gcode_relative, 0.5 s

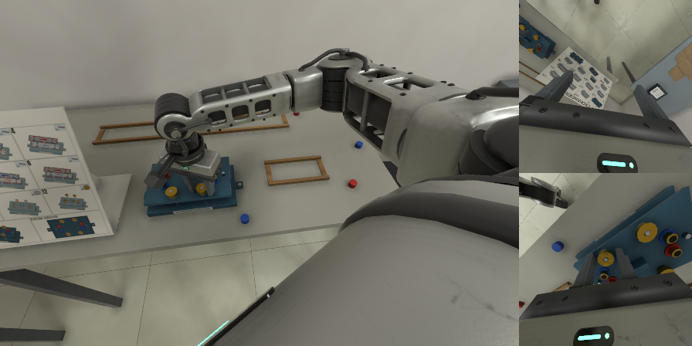R 417 -102 899, 0 0 -100, 78 62 0, 37. L 411 368 1353, 0 0 -100, 0 100 0, 110. Base. Head -36 52. Camera 101 -44 1330, 50 -36 -79, -59 -81 0

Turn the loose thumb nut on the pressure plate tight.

T1 G91 G1 X0.5 Y-0.4 Z0.1 A-0.3 B0.1 C-9.9 S0.0
